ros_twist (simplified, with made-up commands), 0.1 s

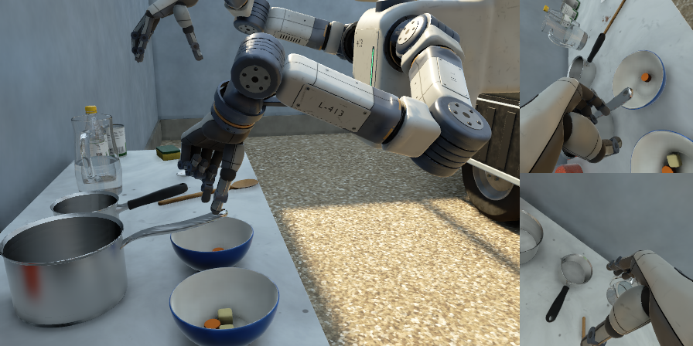R 517 9 373, 0 0 -100, 100 0 0, 96, tips 15 -12 123, 21 106 124, 4 106 125, -13 107 122, -28 104 102. L 450 326 178, 23 9 -97, -27 96 3, 21, tips 15 -22 124, 15 -72 126, 7 -44 74, -10 -40 66, -22 -39 60. Camera 461 919 403, -13 -94 -30, -99 14 -1

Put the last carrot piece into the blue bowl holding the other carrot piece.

right_twist: {linear: {x: 0.000, y: 0.000, z: 0.000}, angular: {x: 0.00, y: 0.00, z: 0.00}}
right_gripper: {position: 0.096}
right_thumb: {thumb_x: 0.000, thumb_y: 0.000, thumb_z: 0.000}
right_index: {index_x: 0.000, index_y: 0.000, index_z: 0.000}
right_middle: {middle_x: 0.000, middle_y: 0.000, middle_z: 0.000}
right_ring: {ring_x: 0.000, ring_y: 0.000, ring_z: 0.000}
right_little: {little_x: 0.000, little_y: 0.000, little_z: 0.000}
left_twist: {linear: {x: 0.022, y: 0.197, z: -0.098}, angular: {x: 0.01, y: 0.00, z: -0.67}}
left_gripper: {position: 0.020}
left_thumb: {thumb_x: 0.000, thumb_y: 0.000, thumb_z: 0.000}
left_index: {index_x: 0.000, index_y: 0.000, index_z: 0.000}
left_middle: {middle_x: 0.000, middle_y: 0.000, middle_z: 0.000}
left_ring: {ring_x: 0.000, ring_y: 0.000, ring_z: 0.000}
left_little: {little_x: 0.000, little_y: 0.000, little_z: 0.000}
